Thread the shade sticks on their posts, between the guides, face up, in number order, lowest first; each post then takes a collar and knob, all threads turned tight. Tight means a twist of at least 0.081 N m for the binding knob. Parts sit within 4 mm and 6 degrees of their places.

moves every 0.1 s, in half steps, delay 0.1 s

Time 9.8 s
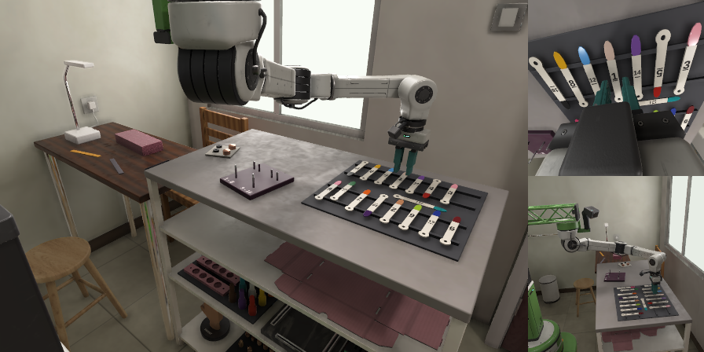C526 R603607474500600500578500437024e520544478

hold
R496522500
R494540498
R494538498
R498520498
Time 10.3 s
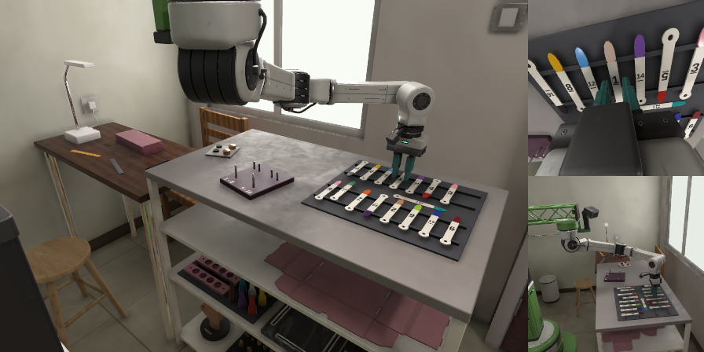C526 R602612474500600500578500437024e520546477

R500508500
R500502500
hold
R500498500500500500487
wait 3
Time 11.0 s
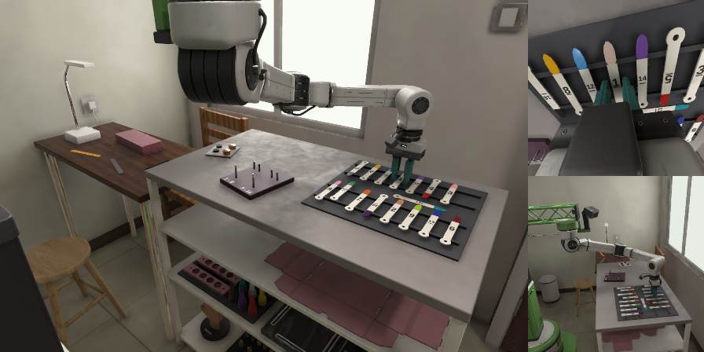C526 R602614474500600500578500437024e520548477

hold
hold
R500498500
R500484500500500500494
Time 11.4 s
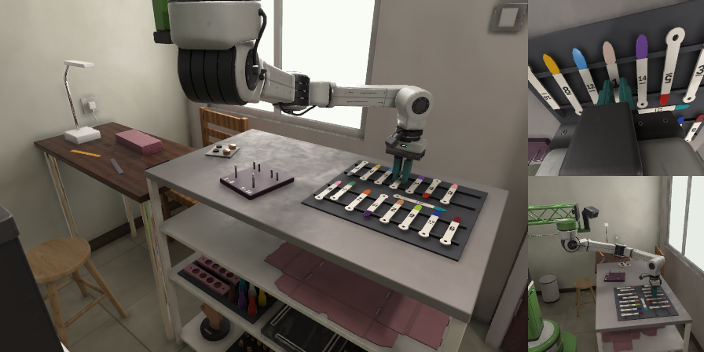C526 R602614474500600500578500437015e520548477

R498466500500500500504
R488446501
R472432502500502500500e471468520
R440436506498504500500e440466530
